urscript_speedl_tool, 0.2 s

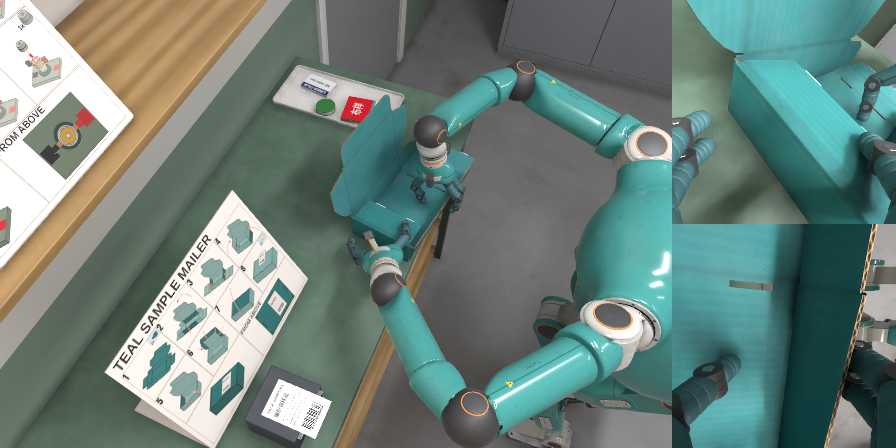R 213 1170 870, 18 98 -9, 89 -20 -40, 60, tips 0 -43 146, 12 34 147, -12 35 147. L 58 1143 754, -4 48 87, 92 -32 22, 112, tips 0 66 145, 12 -63 147, -12 -62 147. Base. Camera 1199, -3 82 57, 100 4 0

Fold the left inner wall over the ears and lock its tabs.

speedl(in_tool([-0.004, -0.005, 0.031, -0.03, 0.02, -0.01]), a=5) # right
rq_move(112) # right
set_thumb([0.000, 0.021, 0.000]) # right
set_index([0.000, 0.000, 0.000]) # right
set_middle([0.000, 0.000, 0.000]) # right
speedl(in_tool([0.001, -0.055, -0.016, 0.59, -0.32, -0.54]), a=5) # left
rq_move(59) # left
set_thumb([0.000, 0.000, 0.000]) # left
set_index([0.000, 0.000, 0.000]) # left
set_middle([0.000, 0.000, 0.000]) # left
set_base([0.000, 0.000, 0.00])
